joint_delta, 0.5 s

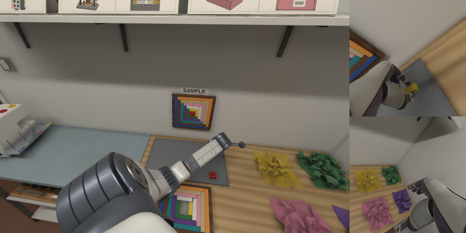R joints 105 10 -74 81 -113 97 -114, 595 35 522, 0 0 -100, 100 0 0, 96, tips 15 -12 123, 21 106 124, 4 106 125, -13 107 122, -28 104 102. L joints 23 22 -2 72 -9 -69 50, 614 463 55, 2 4 -100, -63 -78 -5, 4, tips 15 -33 124, 16 -61 125, 6 -44 67, -10 -40 60, -21 -40 54. Torso joints 791. Base. Camera 96 75 739, 42 70 -58, 86 -52 0

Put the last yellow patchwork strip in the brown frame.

R500500500500500500500500 L317498510769480380531496t501489497i502511497m500500496r500499497l500499498
